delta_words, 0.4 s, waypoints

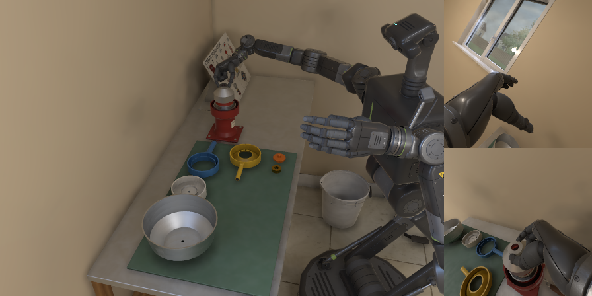R -18 812 1594, -5 66 -75, -100 0 7, 18, tips 15 25 124, 15 70 125, 6 46 63, -10 43 56, -22 42 51. L 196 462 729, -76 10 64, 63 36 69, 96, tips 15 12 123, 21 -106 124, 4 -106 125, -13 -107 122, -28 -104 102. Base. Camera 1064, -2 59 81, 100 3 0

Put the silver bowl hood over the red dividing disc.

R right 1 down 3 close 15t502516496i502484496m500500500r500500500l500500500 L right 0 tipaway 0 B500500500
